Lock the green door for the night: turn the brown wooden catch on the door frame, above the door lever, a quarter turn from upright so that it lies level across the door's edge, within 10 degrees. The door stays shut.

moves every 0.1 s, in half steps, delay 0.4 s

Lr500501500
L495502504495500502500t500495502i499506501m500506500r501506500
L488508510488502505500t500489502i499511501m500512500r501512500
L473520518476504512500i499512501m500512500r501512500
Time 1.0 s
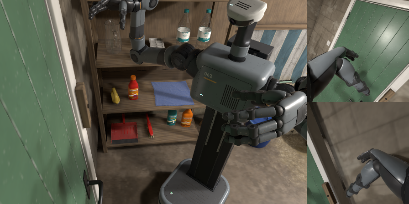C542 R465592464473539412408462511096t517487622i529606624m506607625r482607621e492667532 L547581339411530534540518590096t517513622i529394624m506393625r482393621e655645349

L456532529459506519500t500489500i499512500m500512500r501512500
L441542541444506525500t500490500i499511500m500512500r501511500
L432548550434508529500t500490500i500504500m500505500r500505500
L429552556426508530500t500496500i500503500m500505500r500504500
L429552556425506527500t500497500i500502500
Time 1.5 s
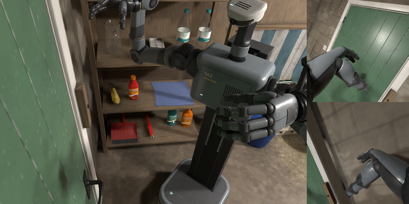C542 R465592464473539412408462511096t517487622i529606624m506607625r482607621e492667532 L541585343409528530540538584077t517501624i528408625m506407625r483407621e653652349

L426554556425506527500t500497500i500503500m500502500
L426554556424506526500t500487499i499508499m500504499
L426556556424504522500t500499500i500501500m500501500
L427554555423502519500t500503500i500498500m500499500
L427554555423500519500
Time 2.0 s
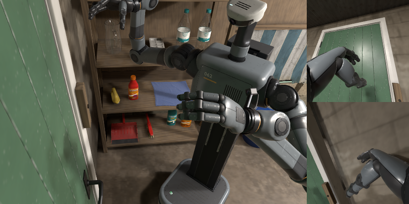C542 R465592464473539412408462511096t517487622i529606624m506607625r482607621e492667532 L522598356404521519527589537059t517491624i527416625m506415625r484415621e639672352

L427554555422500516500m500499500
L427554555421498513500
L428552553422498512500
L426552552421496509500
L424552551422494507500
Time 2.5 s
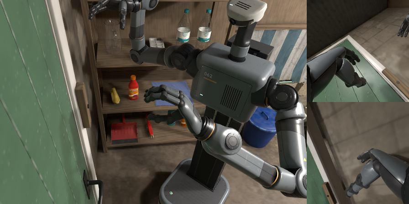C542 R465592464473539412408462511096t517487622i529606624m506607625r482607621e492667532 L500614373401512506509591460058t517491624i527416625m506416624r484415621e626676353

L424550551423492505500
L423548548422492503500
L429542542429492502500
L442534531442492499500
L458524521458492499500
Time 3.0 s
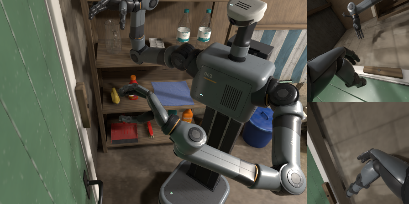C542 R465592464473539412408462511096t517487622i529606624m506607625r482607621e492667532 L480628387400504495507542409058t517491624i527416625m506416624r484415621e611665351

L474512511473494500500
L487504503487496500500
hold
hold
L500498500
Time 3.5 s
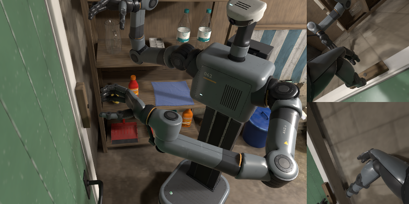C542 R464592464473539412408462511096t517487622i529606624m506607625r482607621e492667532 L468635394401500488512502401058t517491624i527416625m506416624r484415621e600651351

hold
hold
L488496494
L474494489
L466494487
L462494487t500498500i500503500m500503500r500503500
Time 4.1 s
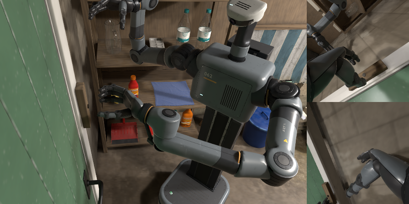C542 R465592464473539412408462511096t517487622i529606624m506607625r482607621e492667532 L467635394401500487513500401058t517491624i527416625m506416624r484415621e600650351

L466496492t500492500i499508500m500508500r501508500
L475498496500498500500t500488500i499512500m500512500r501512500
L486498497t500489500i499512500m500512500r501512500
L493500496t500490500i499507500m500510500r501510500
Lt500501500i500501500m500499500
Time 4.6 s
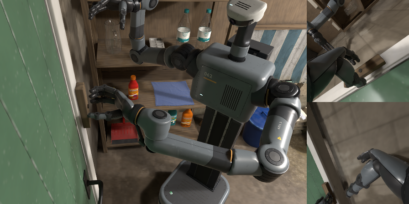C542 R464592464473539412408462511096t517487622i529606624m506607625r482607621e492667532 L458634391401500487513500401053t517488624i527419625m506419624r484418621e592649354

L500500496t501492498i500506499m500501499r500502499
L498500495t502475492i499514496m500506497r500505499
Lt504462485i498522493m500511496r500507498
Li498522492
Lt504462484i498525491m500514496e502488496
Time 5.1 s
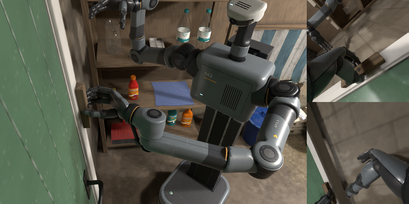C542 R465592465473539412408462511096t517487622i529606624m506607625r482607621e492667533 L456634391401500487513500401034t517479624i526429625m506428624r485429621e590649355

Lt504463485i498525492e504476493
Lt504465486i498523493m500513497e506470492
Lt503468488i498521494m500511497r500506498e505474494
Lt503472490i499519494m500510497e507474495
Lt503475492i499517495m500509497r500505499
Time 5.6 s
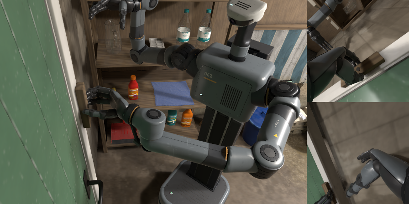C542 R465592464473539412408462511096t517487622i529606624m506607625r482607621e492667532 L456634391401500487513500401030t517476623i526430624m506429624r485429621e591646354

Lt502477493i499515496m500508498r500504499e503474495
Lt502479494
Lt502480494i499514496m500507498e505476496
Lt502480495e505474498
Lt502478494i499515496m500508498e505474498
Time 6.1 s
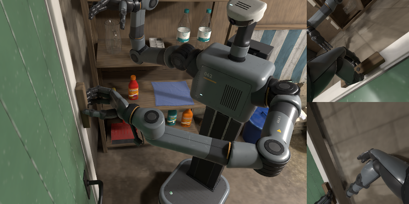C542 R465592464473539412408462511096t517487622i529606624m506607625r482607621e492667532 L456634391401500487513500401030t517476623i526430625m506430624r485429621e592640353

Lt502474492i499517495m500509497e505474498
Lt503471491i499518495
Lt503470490m500510497e504468502
Li498519494r500505499e500460504
L500500496501500498500e501452507
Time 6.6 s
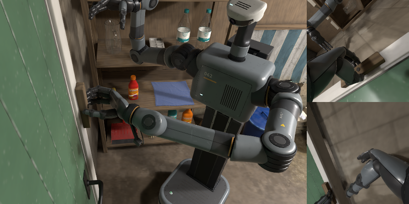C542 R465592464473539412408462511096t517487622i529606624m506607625r482607621e492667532 L456634391401500487513500401030t517477623i526430625m506430624r485430621e593633353

L499502497e498442513
L500502496504500500500t503471491i499518495e497446514
L500500496513498500500t503472491m500509497r500504499
L500500496528498503500t503473491i499517495
L500500496553500507500t503474492
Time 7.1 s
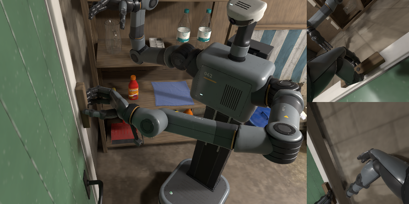C542 R465592464473539412408462511096t517487622i529606624m506607625r482607621e492667532 L456634391401500487513500401030t517477623i526430625m506430624r485430621e594622354

L500500496573500511500t503475493i499516496m500508498
L500500496579500512500e491578495
L500500496579500512500
L500500496580500510500t503476493i499515496r500504499
L500500496580500510500t503477494e486572513
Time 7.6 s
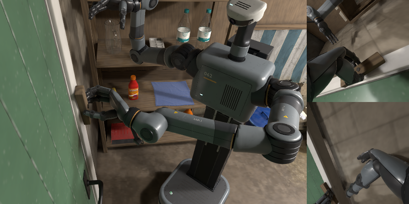C542 R465592464473539412408462511096t517487622i529606624m506607625r482607621e492667532 L456634391401500487512536407030t516477623i526430625m506430624r485429621e593630353

L500500496579500512500
L500500496579500512500
L500500496570498509500e480558526
L500500496557498507500
L500500496539500507500
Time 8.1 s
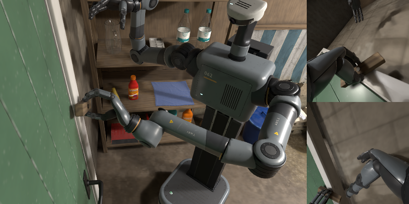C542 R465592464473539412408462511096t517487622i529606624m506607625r482607621e492667532 L456634391401500487506589456030t517477623i526430625m506430624r485429621e590649355

L500502496525500504500
hold
hold
Lt503478494i499513497m500507498r500503500
L503500495t501490498i500506499m500503499r500501500
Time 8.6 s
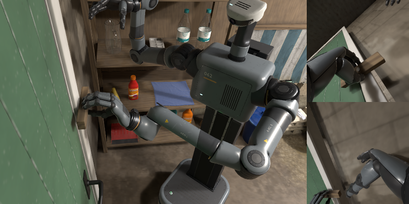C542 R465592464473539412408462511096t517487622i529606624m506607625r482607621e492667532 L456634391401500487500600501030t517477624i526431625m506430624r485430621e587661361

L511500497t500501500i500499500m500499500r500500499
L523502498t500501500r500499500
L545500500t500502500i500499500m500499500r500498500e532500478
L565498500t500502500i500499500m500499500r500497500e546502472
L578498497t500505500i500495500m500495500r499494500e559502468
L583500491t500509500i501490500m500489500r499490500e571502467
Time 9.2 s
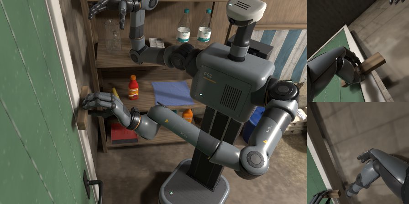C542 R464592464473539412408462511096t517487622i529606624m506607625r482607621e492667532 L458634391401500487500600502034t517479624i526428625m506428625r485429621e588661360

L583500482t500514500i501486500m500485500r499486500e577500468
L578498475t500516500i502484500m500483500r499484500e577498472
L561498477t500516500i502484500m500484500r499485500e561498482
L538498483m500491500e539498491
R500500500 L515498492e518498496
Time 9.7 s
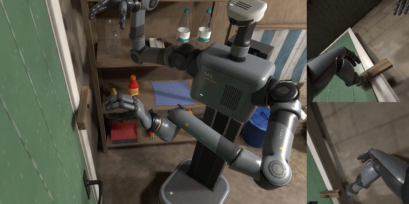C542 R465592464473539412408462511096t517487622i529606624m506607625r482607621e492667532 L478634388401500487500600502053t517488624i527419625m506417625r484417621e605661351

Lm500499500r500499500e504500500
hold
hold
hold
hold
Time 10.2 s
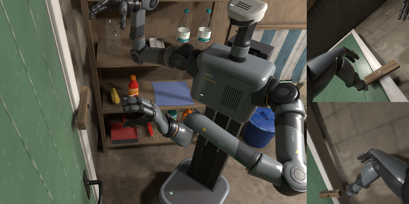C542 R465592464473539412408462511096t517487622i529606624m506607625r482607621e492667532 L487634384401500487500600502084t517504624i528403625m506403625r483402621e615661349

hold
hold
hold
hold
hold
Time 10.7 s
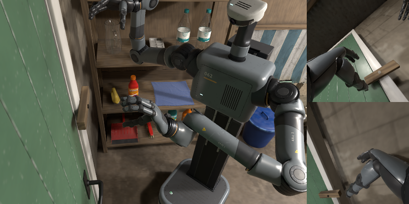C542 R465592464473539412408462511096t517487622i529606624m506607625r482607621e492667532 L487634384401500487500600502085t517504624i528403625m506403625r483402621e615661349

hold
hold
hold
hold
hold
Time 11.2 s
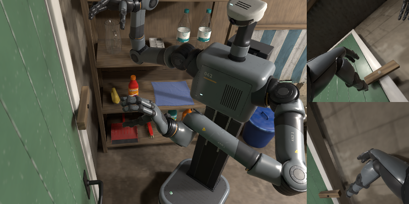C542 R465592464473539412408462511096t517487622i529606624m506607625r482607621e492667532 L487634384401500487500600502085t517504624i528403625m506403625r483402621e615661349

hold
hold
hold
hold
hold
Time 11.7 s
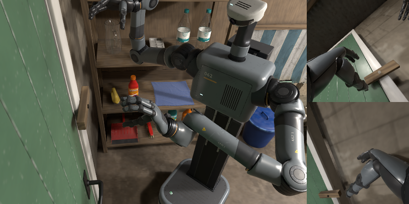C542 R465592464473539412408462511096t517487622i529606624m506607625r482607621e492667532 L487634384401500487500600502085t517504624i528403625m506403625r483402621e615661349

done
